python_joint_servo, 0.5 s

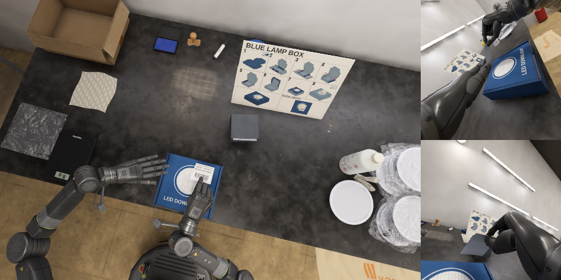R joints 52 14 -52 108 -37 -78 76, 622 -63 181, 85 1 -53, 51 -32 80, 0, tips 17 41 123, 19 50 125, 6 45 62, -10 43 56, -22 42 50. L joints 75 46 -58 85 103 -55 -40, 599 158 104, 19 -27 -94, -39 86 -33, 29, tips 55 -104 74, 27 -143 97, 5 -153 102, -18 -145 97, -40 -123 85. Torso joints 205. Base. Camera 564 -107 1113, 22 5 -97, 23 -97 0
right.servo_j([0.909, 0.248, -0.900, 1.893, -0.651, -1.359, 1.322])
right.gripper.move(0.000)
right.move_thumb(0.017, 0.041, 0.123)
right.move_index(0.019, 0.050, 0.125)
right.move_middle(0.006, 0.045, 0.062)
right.move_ring(-0.010, 0.043, 0.056)
right.move_little(-0.022, 0.042, 0.050)
left.servo_j([1.305, 0.809, -1.017, 1.485, 1.796, -0.951, -0.707])
left.gripper.move(0.029)
left.move_thumb(0.055, -0.104, 0.074)
left.move_index(0.027, -0.143, 0.097)
left.move_middle(0.005, -0.153, 0.102)
left.move_ring(-0.018, -0.145, 0.097)
left.move_little(-0.040, -0.123, 0.085)
torso.move(0.205)
base.move(0.000, 0.000, 0.000)

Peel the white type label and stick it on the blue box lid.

right.servo_j([0.866, 0.152, -0.976, 1.903, -0.789, -1.488, 1.356])
right.move_thumb(0.022, 0.053, 0.118)
right.move_index(0.020, 0.035, 0.118)
right.move_ring(-0.011, 0.042, 0.056)
left.servo_j([1.411, 0.650, -1.077, 1.225, 1.832, -1.243, -0.900])
left.move_index(0.027, -0.143, 0.096)
